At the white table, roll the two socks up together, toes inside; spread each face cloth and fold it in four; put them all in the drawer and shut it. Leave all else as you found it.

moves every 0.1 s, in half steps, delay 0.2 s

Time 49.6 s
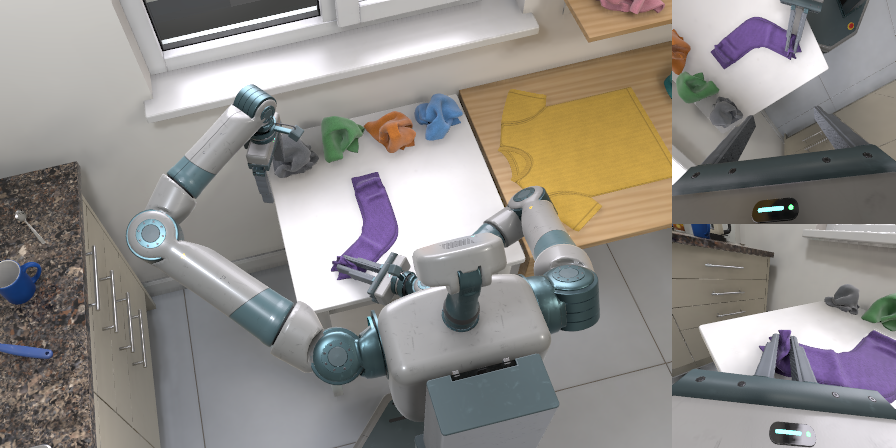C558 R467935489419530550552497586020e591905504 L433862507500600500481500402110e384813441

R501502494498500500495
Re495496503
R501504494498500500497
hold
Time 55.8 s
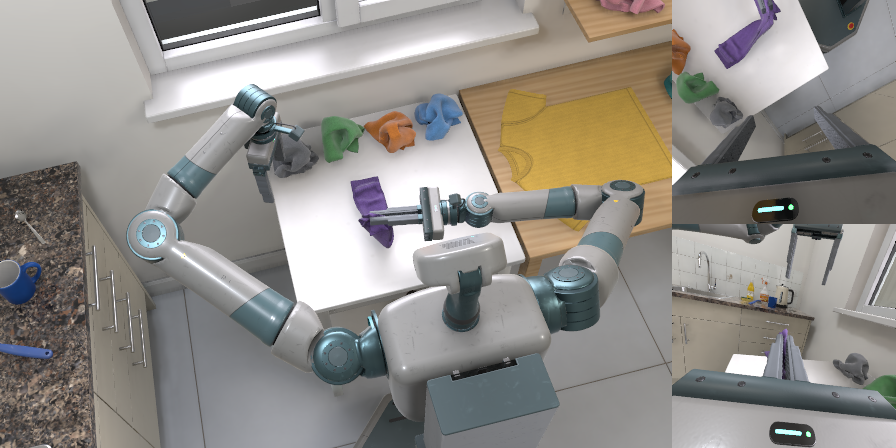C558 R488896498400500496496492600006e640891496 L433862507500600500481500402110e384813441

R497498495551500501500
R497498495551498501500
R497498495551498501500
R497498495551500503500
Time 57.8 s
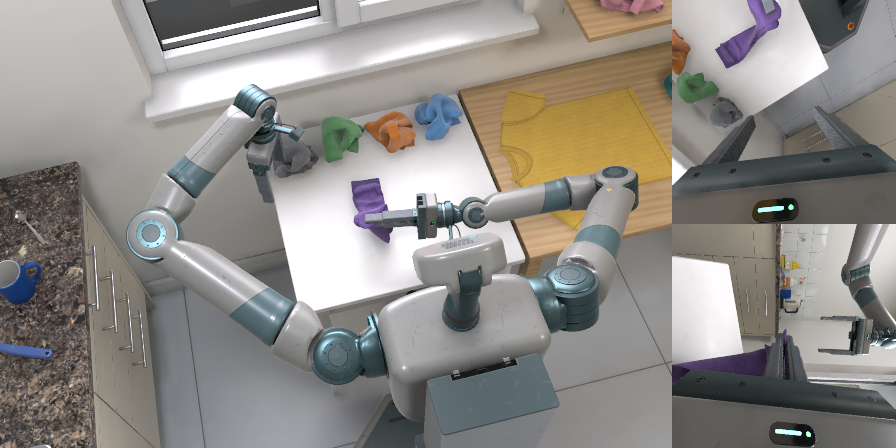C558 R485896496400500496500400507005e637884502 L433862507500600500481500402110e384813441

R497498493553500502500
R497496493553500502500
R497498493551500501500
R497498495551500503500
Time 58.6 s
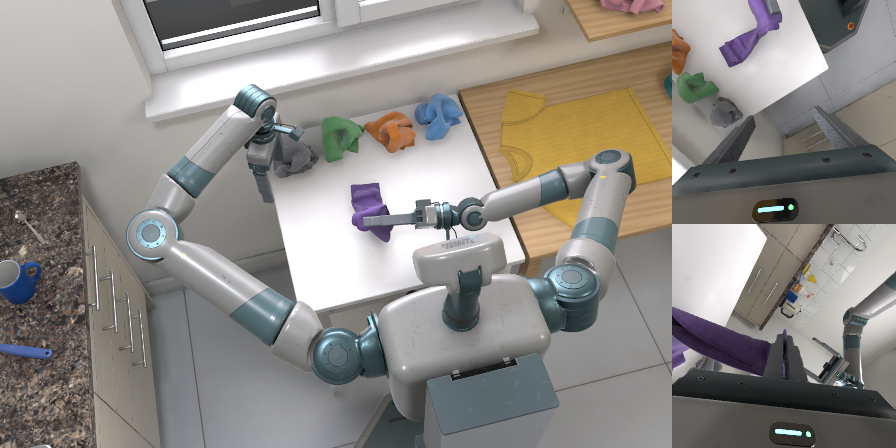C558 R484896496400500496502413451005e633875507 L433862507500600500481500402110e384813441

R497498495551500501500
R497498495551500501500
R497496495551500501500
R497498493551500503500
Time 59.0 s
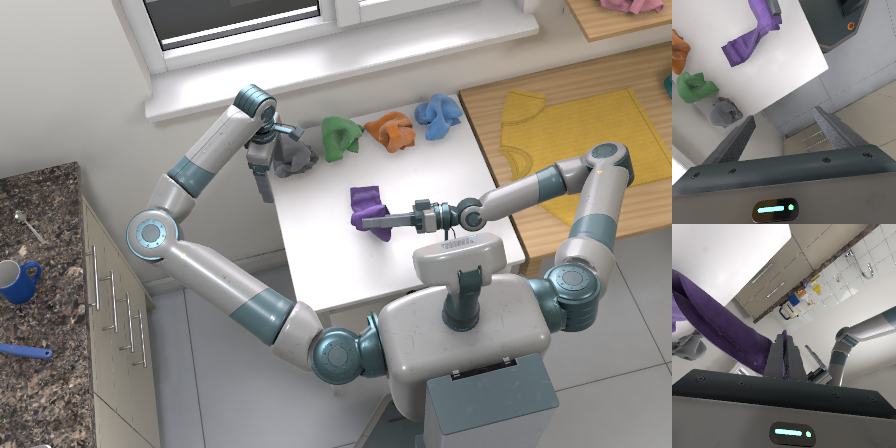C558 R483896495400500497502431428005e631871509 L433862507500600500481500402110e384813441

R497498495551500503500
R497498495551500503500
R497498495551500501500
R497498495549500501500
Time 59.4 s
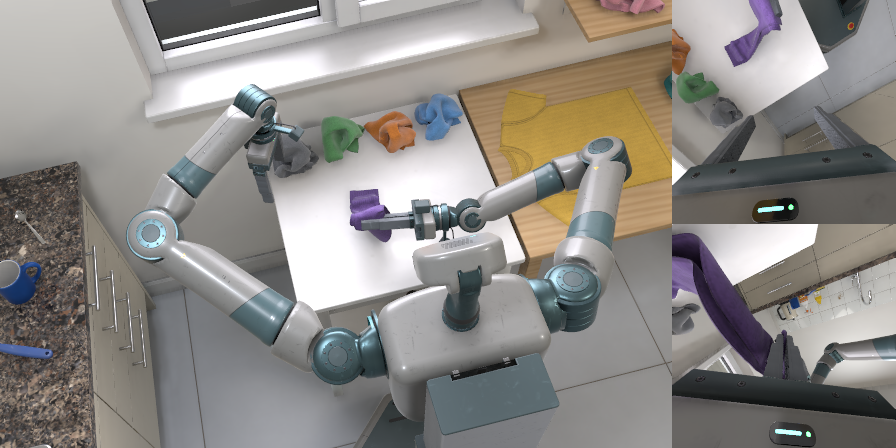C558 R483896495400500497503454411005e629868511 L433862507500600500481500402110e384813441

R497498495539500501500
R499498496528500502500
hold
hold
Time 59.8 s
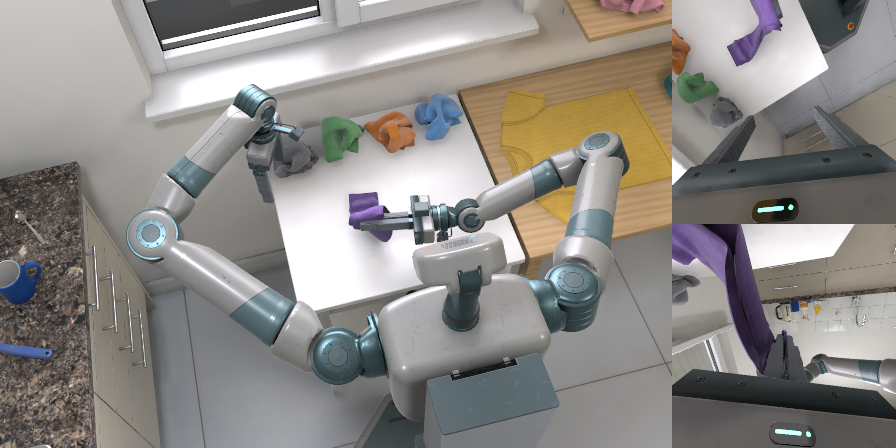C558 R482896494400500497503478403005e627865512 L433862507500600500481500402110e384813441

hold
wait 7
R501496496502498500500
R498494491504496499500
R498490483508494500500e500508498
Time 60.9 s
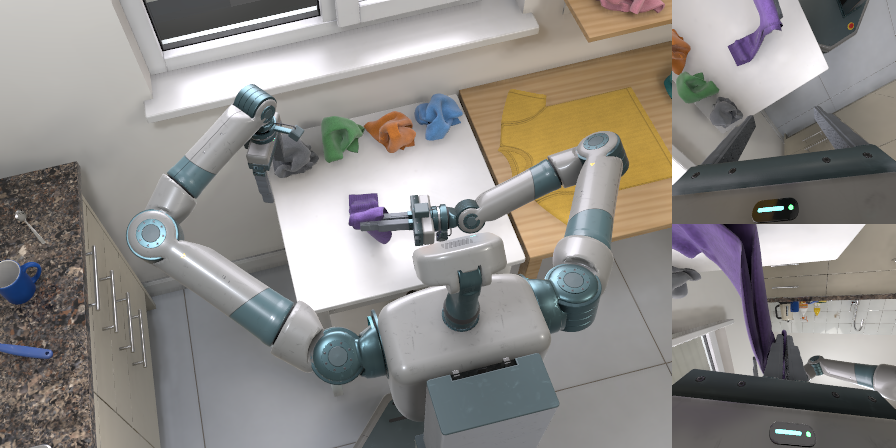C558 R482896494400500497503482402005e627865513 L433862507500600500481500402110e384813441

R494486472514492501500e505520495
R494482462523488505500e507538489
R493478457537488508500e507546487
R495480460551490511500e507550485
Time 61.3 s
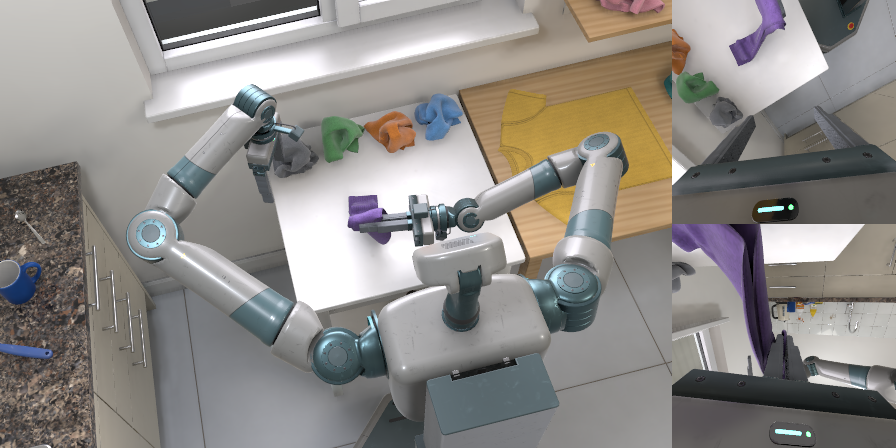C558 R481895492400500493507487401005e627866512 L433862507500600500481500402110e384813441

R495482466562492514500e506552483
R498486473576496519500e506550483
R499488479591498523500e504546484
R500492482605500526500e501540486
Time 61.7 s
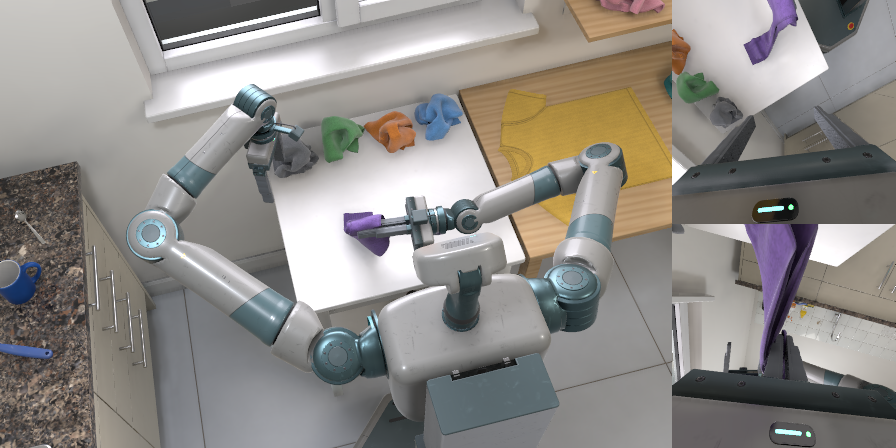C558 R480892486401497487513516402005e628873510 L433862507500600500481500402110e384813441

R499492485617502528500e500532490
R501494488624502530500e497522493
R500494490630504532500e497514497
R500496490634504532500e496508499
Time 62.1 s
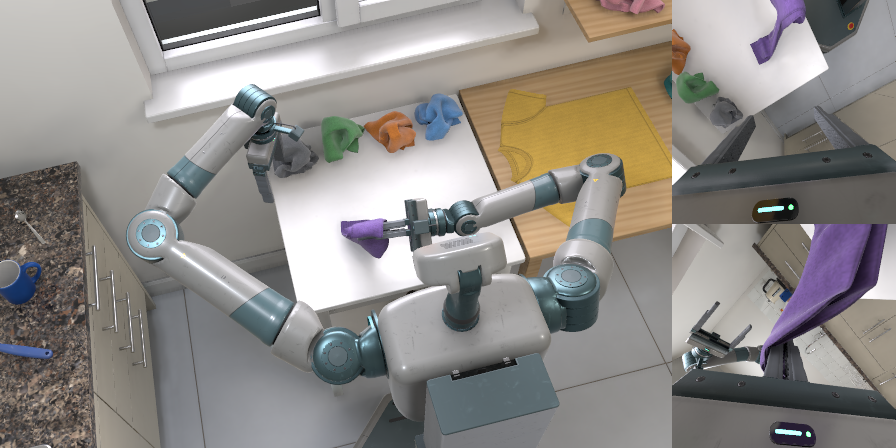C558 R480891484402492483507569428005e629880508 L433862507500600500481500402110e384813441

R500498492635504530500
R501500494631506528500
R500502498623508526500
R501504504612512521500
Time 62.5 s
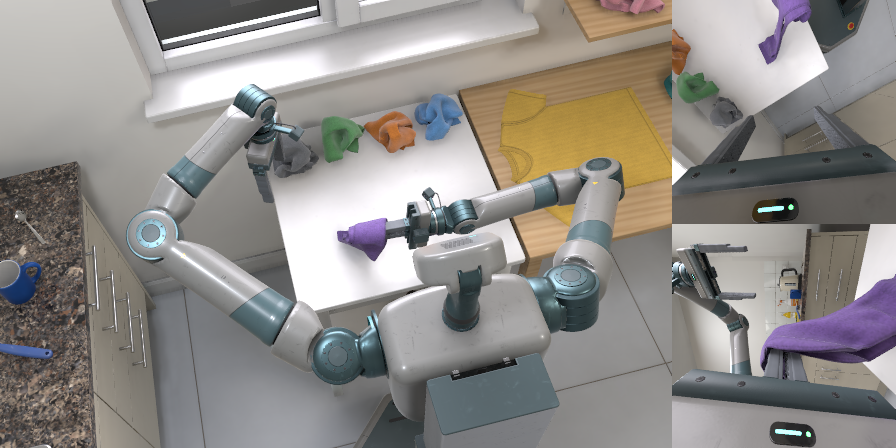C558 R480890483403490478491599495005e628882507 L433862507500600500481500402110e384813441

R501504513599514516500
R501506521579518512500
R502506527558518507500
R502506529540518505500
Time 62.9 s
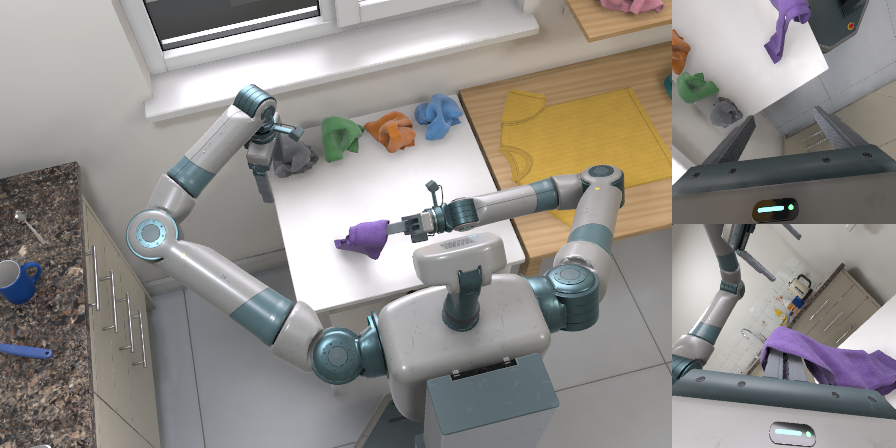C558 R480891484403493479482582555004e629886505 L433862507500600500481500402110e384813441

R503504525524516503500
R503504521516512502500
R503502513508508502500
R502500509504506501500
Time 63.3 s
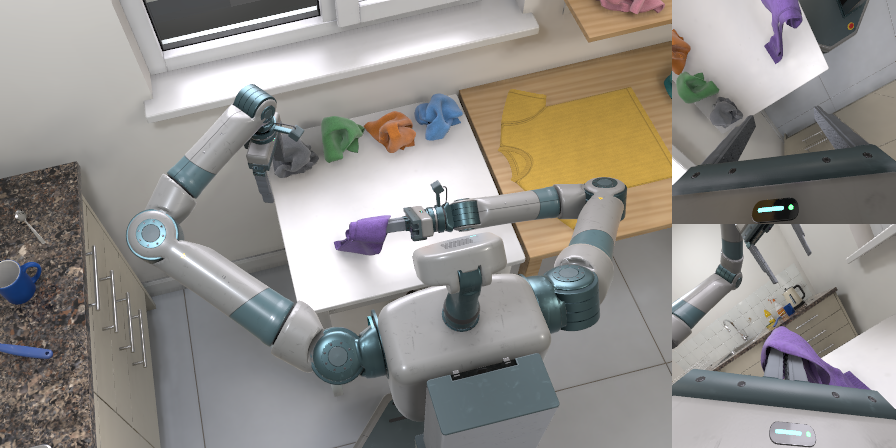C558 R480893488401494487486567573004e631893500 L433862507500600500481500402110e384813441

R502500502
R502498500502502500500
R502498498
hold
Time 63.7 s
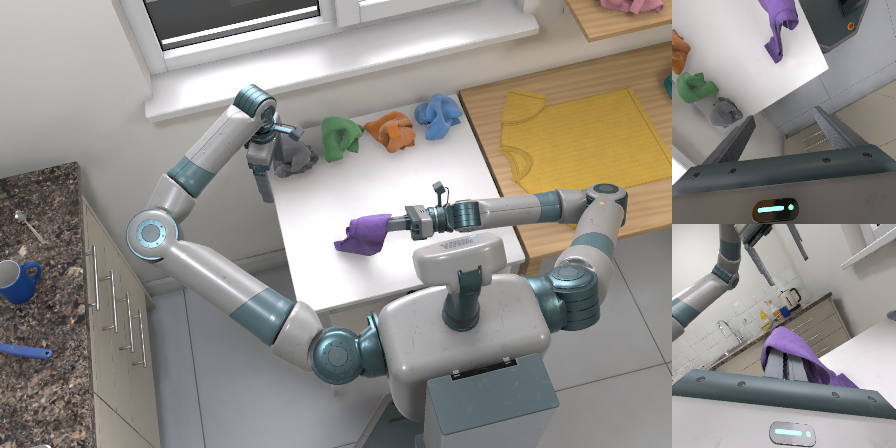C558 R480893490401495490489565575004e632897498 L433862507500600500481500402110e384813441

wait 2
R500498498
R500494498502500500500
R498482500507500504500
R495464503515500507500
R493446505524502512500
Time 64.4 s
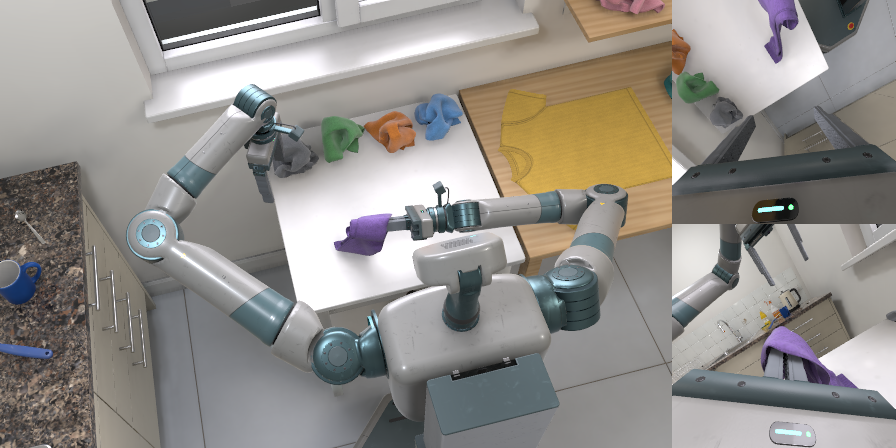C558 R480893490401494490489564576004e632897498 L433862507500600500481500402110e384813441

R490430506531504517500
R490414508538506521500
R491402510541506526500
R495394511545508527500
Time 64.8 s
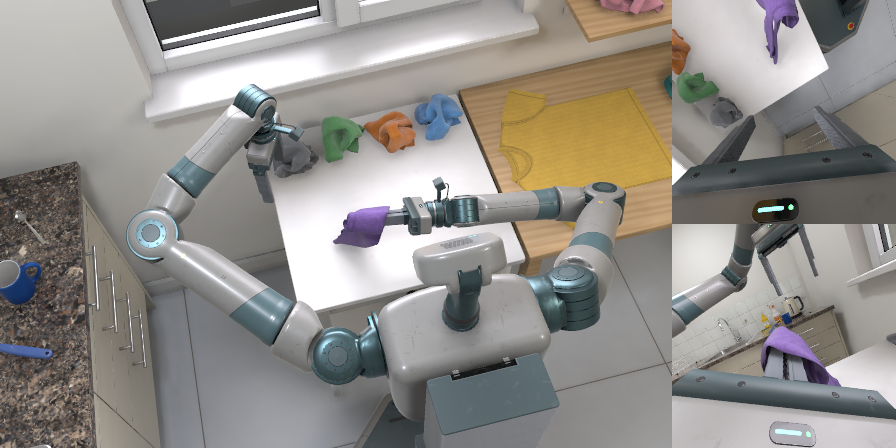C558 R479884491401489490486553584004e631896499 L433862507500600500481500402110e384813441

R500392510545510527500
R502394509545512527500
R505400507543512526500
R507412506538512523500
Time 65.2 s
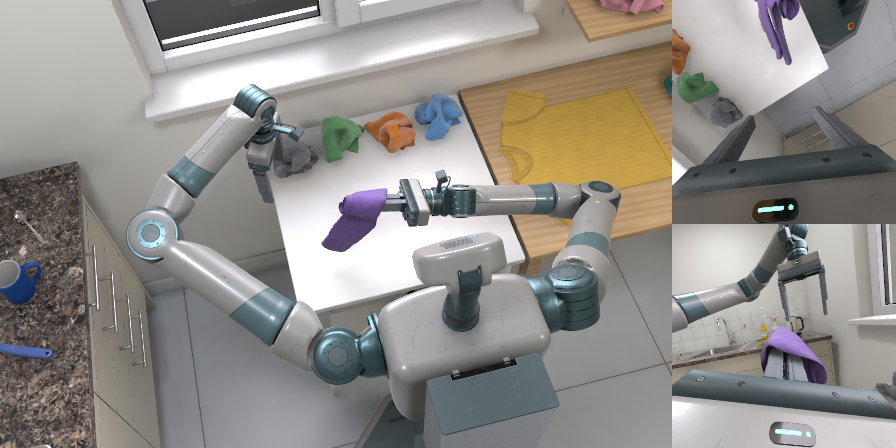C558 R478868493403478490484528595004e627897500 L433862507500600500481500402110e384813441

R509426506531510519500
R509444504523510515500
R508462502516506512500
R504478499
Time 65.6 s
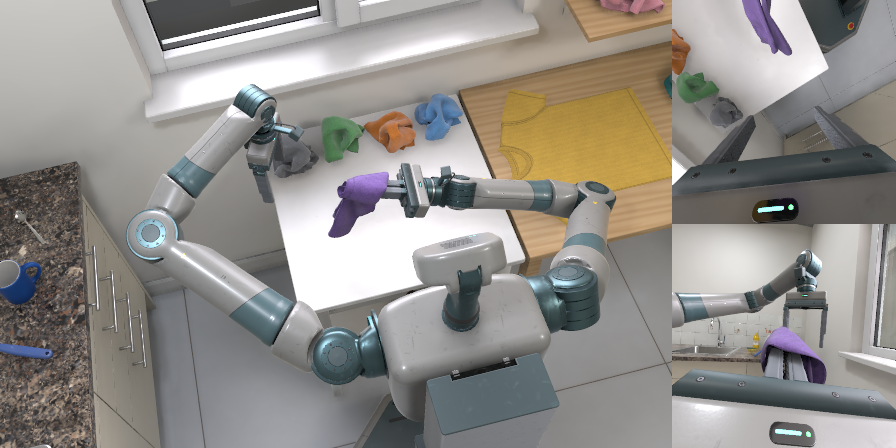C558 R478854495405469491488506599004e624898501 L433862507500600500481500402110e384813441

hold
hold
R502498498
hold
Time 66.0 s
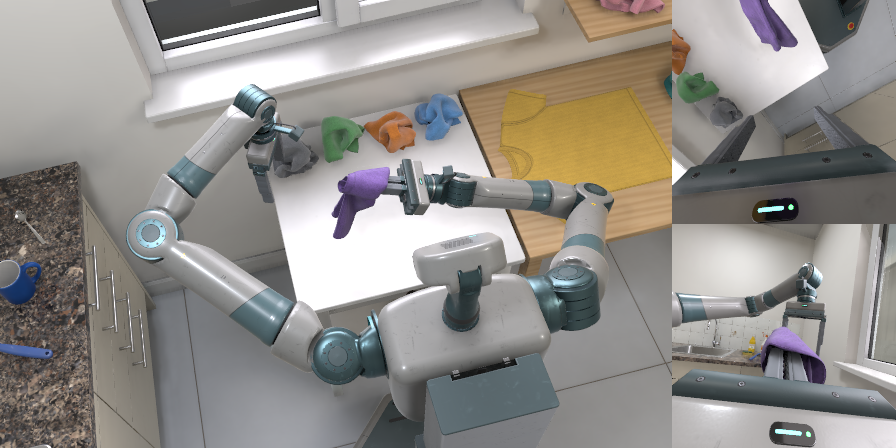C558 R479851495407466491490500599004e623899501 L433862507500600500481500402110e384813441

hold
hold
hold
hold
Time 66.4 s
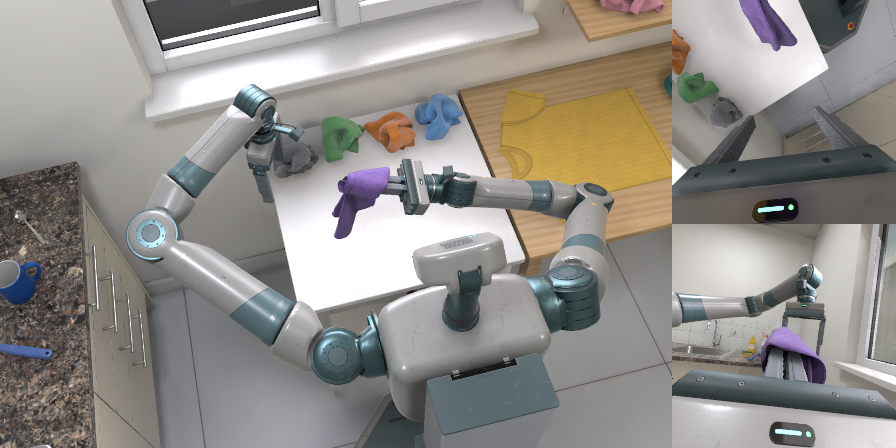C558 R479851495407466491490500599004e623899501 L433862507500600500481500402110e384813441

hold
hold
hold
hold
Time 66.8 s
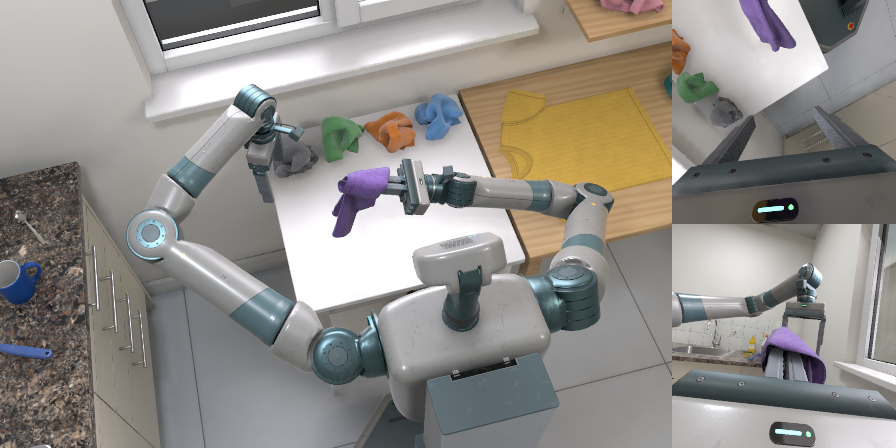C558 R479851495407466491490500599004e623899501 L433862507500600500481500402110e384813441

hold
hold
hold
hold
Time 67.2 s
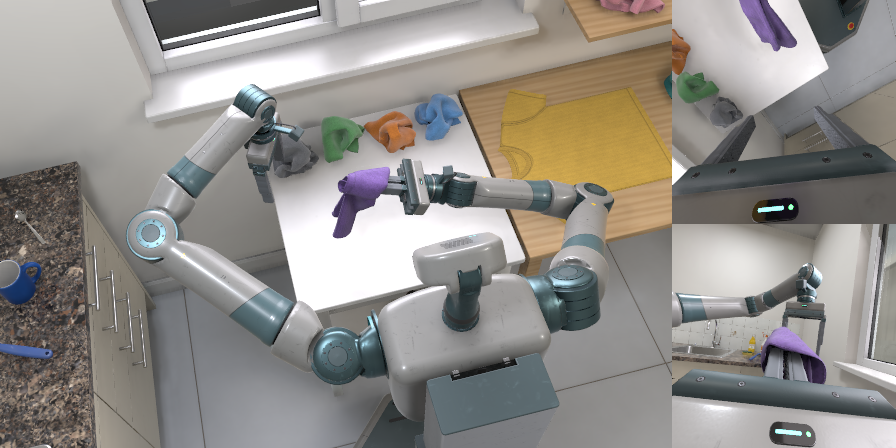C558 R479851495407466491490500599004e623899501 L433862507500600500481500402110e384813441

R502498498510504500500
R502498498522508503500
R502498498544516504500
R501498496564524506500
R501498496580530508500
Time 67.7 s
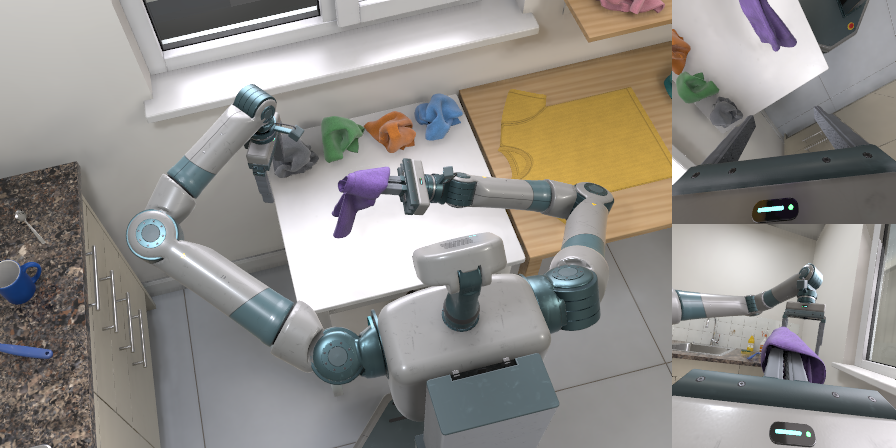C558 R479851495406466491492496600004e623899501 L433862507500600500481500402110e384813441

R501498496588532510504
R502498498592532511500
R502498498592532511500
R502498498592534509500
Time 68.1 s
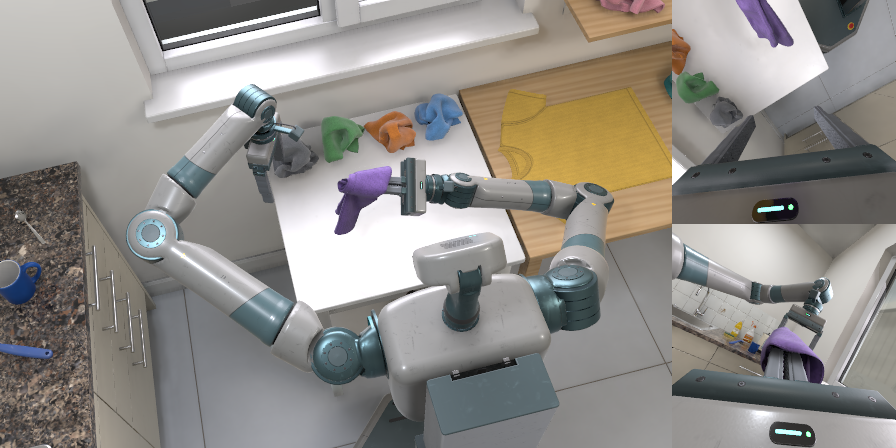C558 R479851495406466491507458590004e623899501 L433862507500600500481500402110e384813441

R502498498592534509500
R502498498592534509500
R500498498592534509500
R500498498592534511500
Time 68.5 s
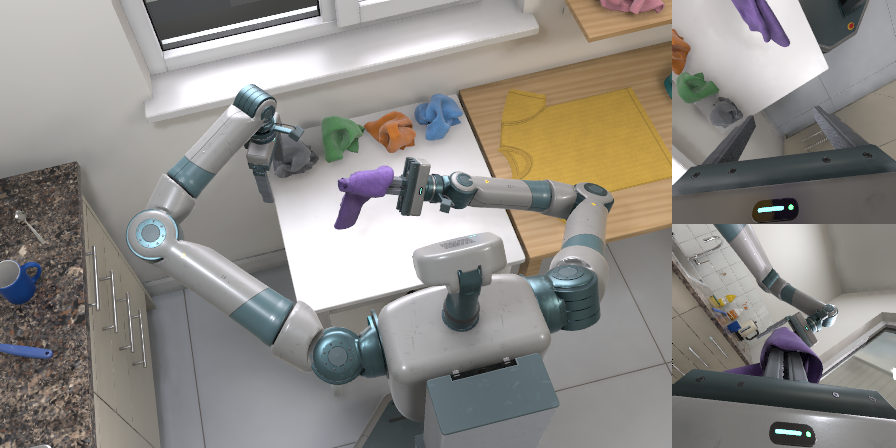C558 R479851495406466491524420555004e623899501 L433862507500600500481500402110e384813441

R500498498592532511500
R503498497590532510500
R502498498586530509500e497510495
R502498498568526507500e497510495
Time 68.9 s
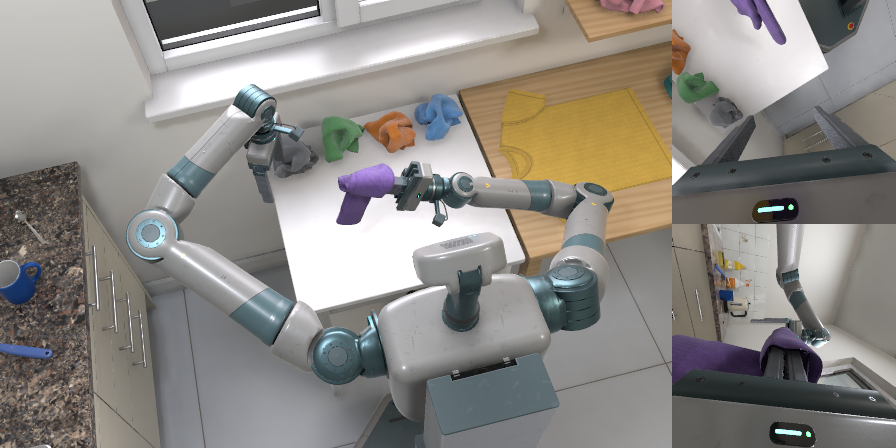C558 R479851495407466491534406502004e623899501 L433862507500600500481500402110e384813441

R502498498550518505500
R500498498528512502500
hold
hold
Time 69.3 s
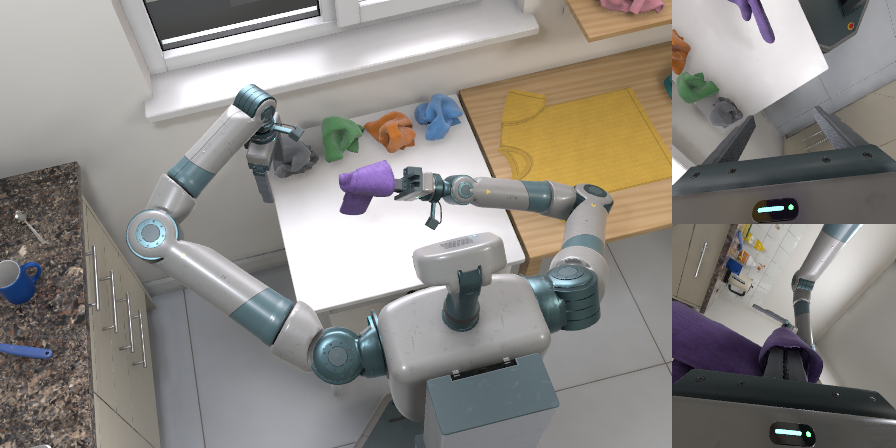C558 R479851495407466491535416459004e623900500 L433862507500600500481500402110e384813441

hold
hold
hold
hold
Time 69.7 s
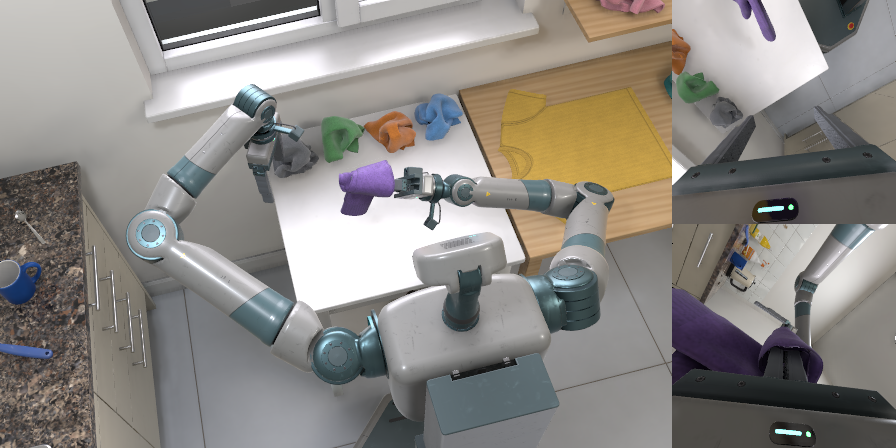C558 R479851495406466491534418453004e623898501 L433862507500600500481500402110e384813441

R501498494
hold
hold
hold
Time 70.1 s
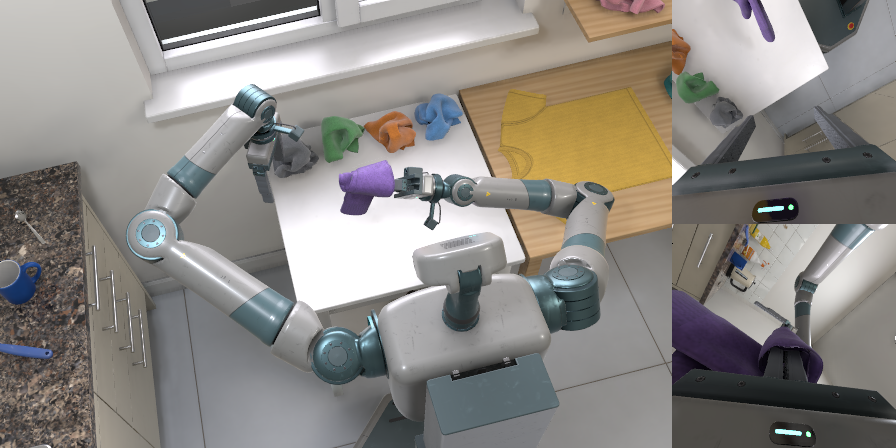C558 R479851495406466491534418453004e623898501 L433862507500600500481500402110e384813441

hold
hold
hold
R503496497510502502500
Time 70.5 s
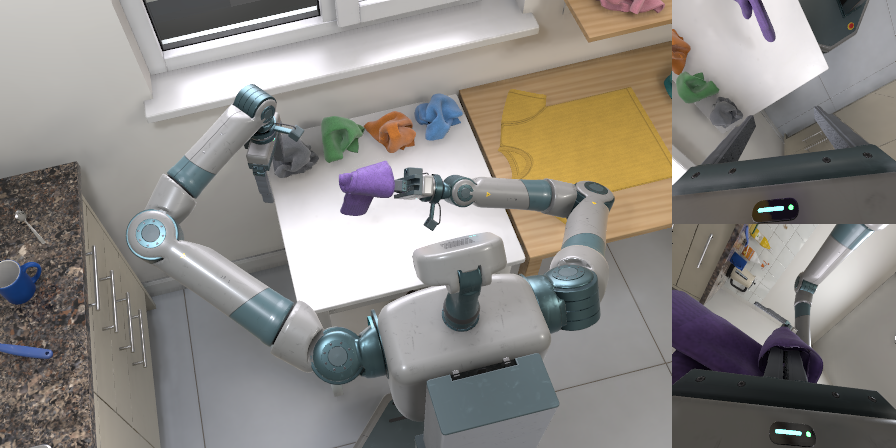C558 R479851495406466491534418453004e623898501 L433862507500600500481500402110e384813441

R503496497522508503500
R503498497544516504500e492522490
R500498498564524506500e489526487
R500498498574528507500e498498502
R500498500576528509500e506478512
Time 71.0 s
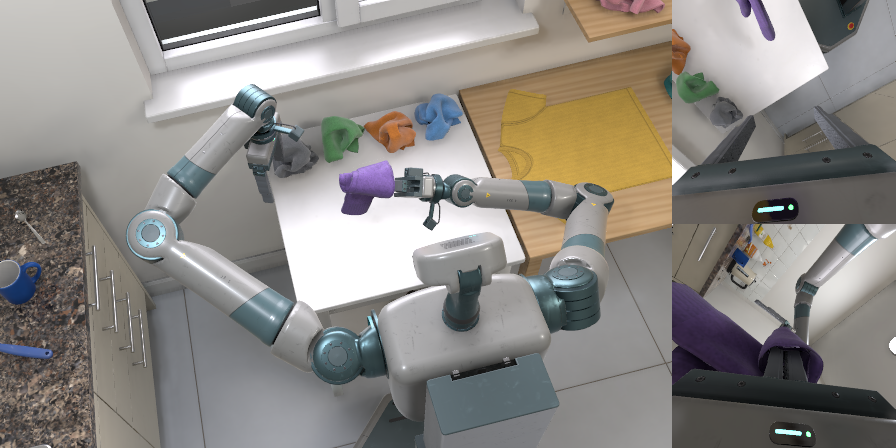C558 R479850495407466491534424445004e623899501 L433862507500600500481500402110e384813441

R501496496572526508500
R501498494578528507500
R501496494586532509500
R501496496590534508500
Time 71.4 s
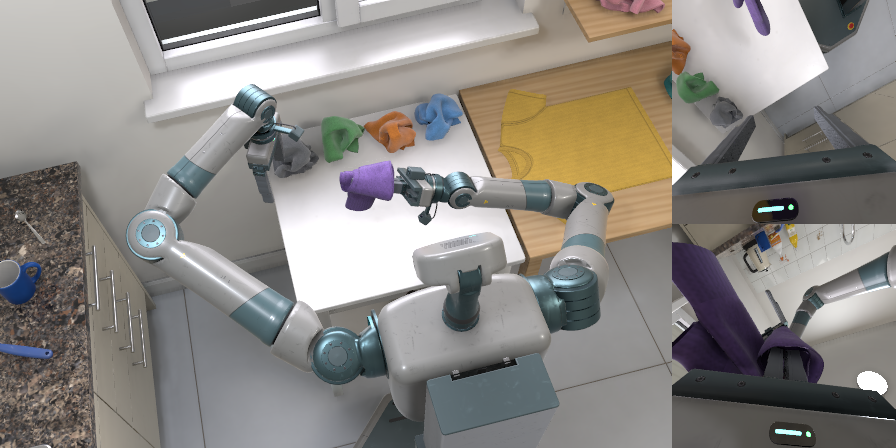C558 R479851495406466491525453416004e623899501 L433862507500600500481500402110e384813441

R503496497592534511500
R503498497590532510500
R503498497582530508500
R502498498566524507500
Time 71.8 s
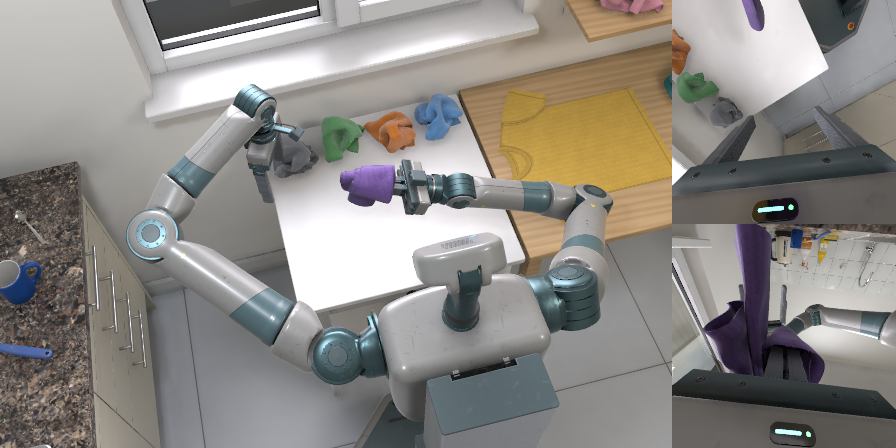C558 R479850495406466491509501400004e623900500 L433862507500600500481500402110e384813441

R500498498546516504500
hold
hold
R502498498
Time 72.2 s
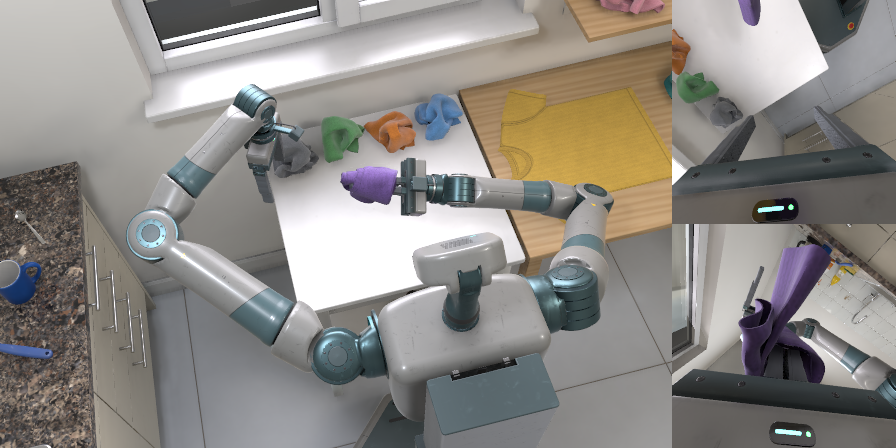C558 R479851495406466491494540408004e623899500 L433862507500600500481500402110e384813441

hold
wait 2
R500498498502502500500
hold
hold
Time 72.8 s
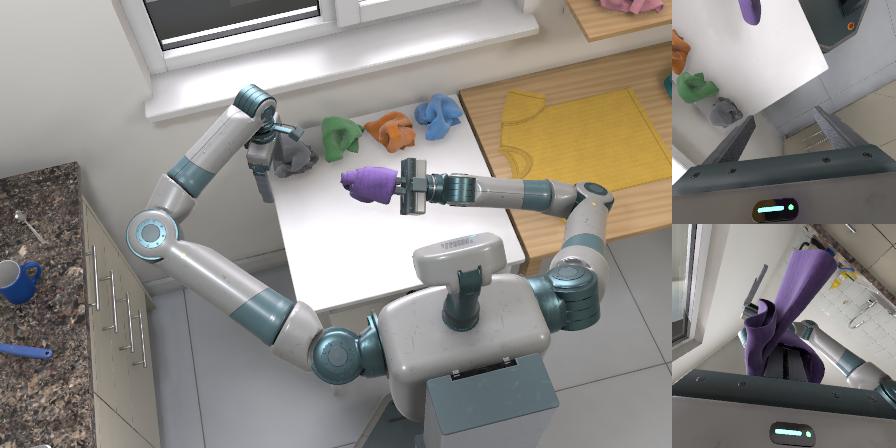C558 R479851495406466490493544410004e623899501 L433862507500600500481500402110e384813441

hold
R503498497
hold
hold
hold
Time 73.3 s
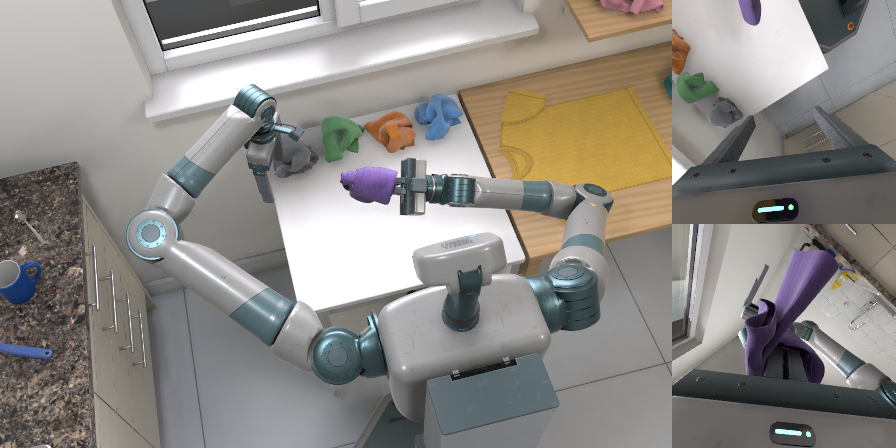C558 R479851495406466491492544411004e623899500 L433862507500600500481500402110e384813441

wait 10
R498502502500500498500 L498498500500500500460
R495508505501500496500 L495498503500500500460
R487522511502502490500 L486498507500498500460
R478534517505502485500 L479498512500498500483
R468550525507504479500 L470500516
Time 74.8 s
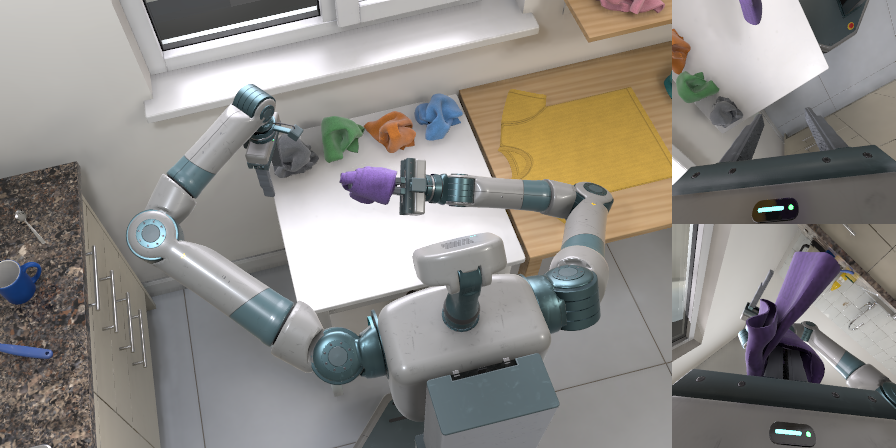C558 R478851495406467491493544411004e623899501 L433862508500600500481500402068e384813441

R458562532510506474500 L463500520500498500500
R453572536509506471500 L460502524
R451574536509506469500 L461504526
R451576536509506469500 L466506525502498500500
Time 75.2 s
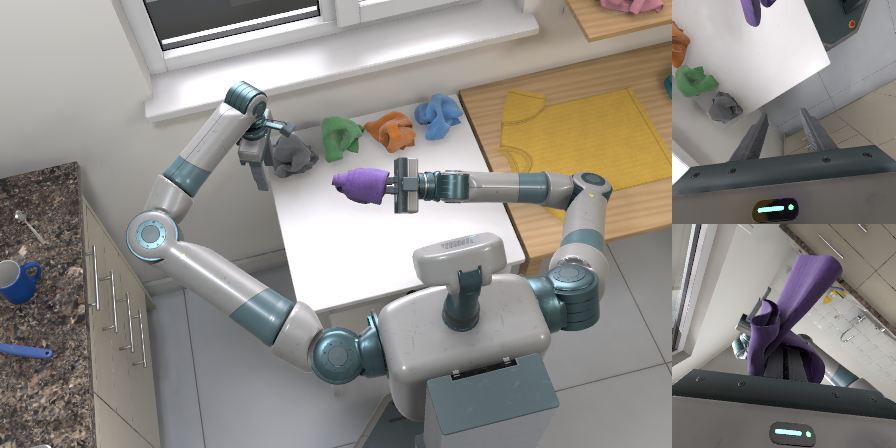C558 R473860500403478492496548413004e622893504 L428862511500600500482500402060e383814441

R449576534511506468500 L470506526
R450576532511506468500 L474506525502496502500
R450576532511508468500 L480506526
R450576530513506470500 L486508527
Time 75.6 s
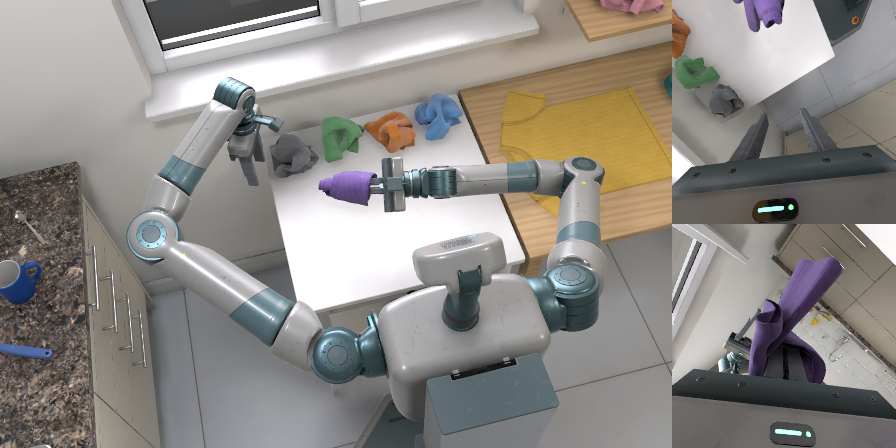C558 R464872506400495494502553415004e617885510 L422863515501600500484500401060e383816441

R448574529514504474500 L489512528500496500500
R445572525515502477500 L494516527
R444570520515502479500 L496522526
R441570517515502479500 L497528524502498500500
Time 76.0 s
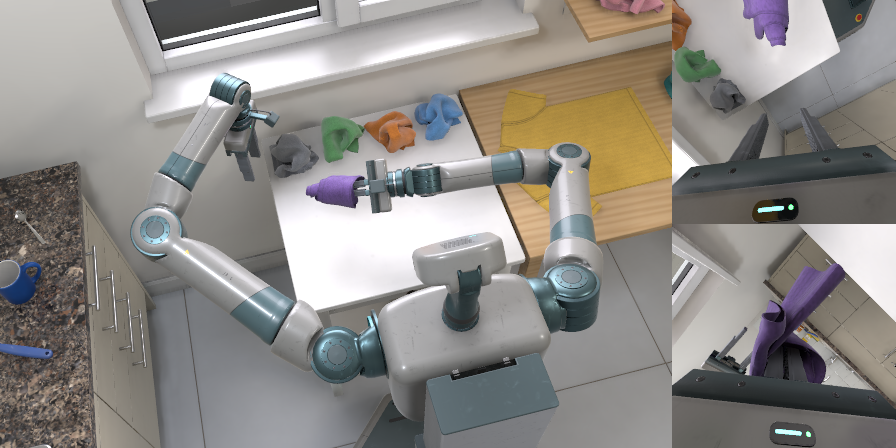C558 R456885511401511497508558419004e609877515 L419865520500600500486500401060e384816444

R441568515515502479500 L497532524502496500500e508510518
R441568515517502479500 L499536524
R443568516517502479500 L501540525
R447572519517502479500 L501546525500498500500
